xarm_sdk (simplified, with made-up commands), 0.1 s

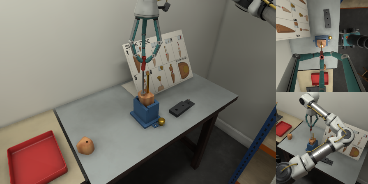R 539 -94 301, -1 6 -100, -79 61 4, 11, tips 0 -13 198, 10 5 199, -10 5 199. Base. Camera 112 298 577, 61 -52 -59, -65 -76 -1
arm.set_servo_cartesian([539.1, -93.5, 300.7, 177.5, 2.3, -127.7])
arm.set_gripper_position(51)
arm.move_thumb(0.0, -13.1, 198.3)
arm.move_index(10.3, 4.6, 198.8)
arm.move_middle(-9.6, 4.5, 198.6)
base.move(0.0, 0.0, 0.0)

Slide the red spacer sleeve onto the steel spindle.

arm.set_servo_cartesian([539.2, -94.8, 293.5, 177.5, 2.2, -127.7])
arm.set_gripper_position(0)
arm.move_thumb(0.0, -5.9, 195.9)
arm.move_index(-3.2, -3.0, 193.5)
arm.move_middle(2.7, -1.6, 193.7)
